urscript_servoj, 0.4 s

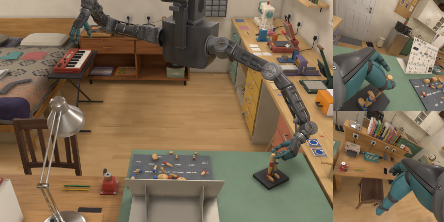R joints 107 79 -67 103 -93 94 -156, 478 -434 609, 0 0 -100, 100 0 0, 96, tips 15 -12 123, 21 106 124, 4 106 125, -13 107 122. L joints 49 81 -114 41 41 68 123, 380 712 183, 40 -76 -51, -88 -47 1, 19, tips 15 -23 125, 15 -70 125, 6 -44 73, -10 -40 66. Torso joints 764. Base. Camera 1710 885 1186, -73 -45 -52, -52 85 0
servoj([1.8713, 1.3800, -1.1726, 1.8062, -1.6189, 1.6429, -2.7294]) # right
rq_move(0) # right
set_thumb([0.015, -0.012, 0.123]) # right
set_index([0.021, 0.106, 0.124]) # right
set_middle([0.004, 0.106, 0.125]) # right
set_ring([-0.013, 0.107, 0.122]) # right
servoj([0.8487, 1.4208, -1.9856, 0.7198, 0.7160, 1.1950, 2.1488]) # left
rq_move(205) # left
set_thumb([0.015, -0.023, 0.125]) # left
set_index([0.015, -0.070, 0.125]) # left
set_middle([0.006, -0.044, 0.073]) # left
set_ring([-0.010, -0.040, 0.066]) # left
set_torso([0.764])
set_base([0.000, 0.000, 0.0000])

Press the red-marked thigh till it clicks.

servoj([1.0365, 1.4339, -1.9731, 0.6791, 0.2842, 1.2011, 2.2010]) # left
rq_move(207) # left
set_thumb([0.014, -0.023, 0.125]) # left
set_index([0.015, -0.070, 0.126]) # left
set_middle([0.007, -0.043, 0.074]) # left
set_base([0.000, 0.000, 0.0002])
